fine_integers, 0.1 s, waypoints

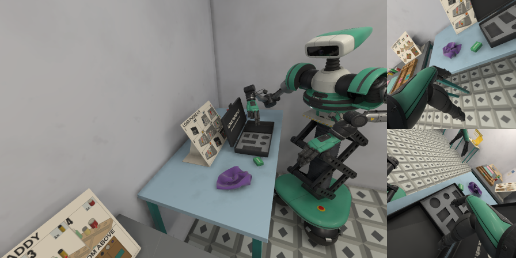R 397 -207 122, 0 1 -100, 37 93 0, 96, tips 15 -12 123, 23 104 125, 6 106 125, -10 40 67, -22 39 62. L 449 296 134, 0 1 -100, -91 41 0, 96, tips 15 12 123, 21 -106 124, 4 -106 125, -13 -107 122, -28 -104 102. Base. Camera 1069 761 669, -21 -87 -44, -94 29 -15
39740,-20658,12229,-5892,-30828,-71,9600,1520,-1169,12319,2343,10371,12477,591,10555,12527,-1033,4022,6696,-2162,3859,6165,44889,29612,13412,-17036,26329,138,9600,1501,1203,12307,2110,-10568,12423,400,-10623,12529,-1254,-10688,12155,-2815,-10438,10221,0,0,0

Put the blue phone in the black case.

38554,-21919,11797,-5847,-30899,-25,8038,1520,-69,12419,2343,9171,12577,591,9355,12527,-1034,3972,6656,-2144,3908,5939,44869,29576,13445,-17037,26328,137,9600,1501,1201,12308,2111,-10567,12423,400,-10621,12530,-1255,-10691,12154,-2815,-10437,10222,52,-16,1
